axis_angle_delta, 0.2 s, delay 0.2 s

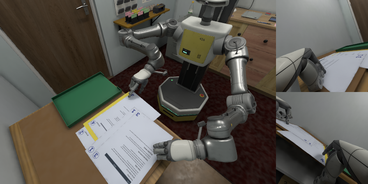R 712 -58 6, 51 -3 -86, 86 -6 51, 56, tips 10 1 134, 16 100 136, 7 47 80, -11 44 71. L 875 208 20, 26 -62 -74, -72 38 -58, 0, tips 22 -48 87, 19 -50 134, 6 -47 80, -11 -43 72. Base. Camera 1029 274 556, -46 -46 -76, -67 74 -4

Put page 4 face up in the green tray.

right position: 0.4 3.2 -0.2; rotation: -0.09 -0.98 -0.17 11.4; gripper: 3.3; thumb: 0.3 1.6 0.0; index: 0.0 -1.7 0.0; middle: 0.0 0.0 0.0; ring: 0.1 0.0 0.0
left position: 0.0 0.0 -0.2; rotation: 0.50 0.83 -0.23 0.1; thumb: 0.0 -0.1 0.1; index: 0.0 0.2 -0.2; middle: 0.0 0.0 0.0; ring: 0.0 0.0 0.0
base: 0.0 0.0 0.0
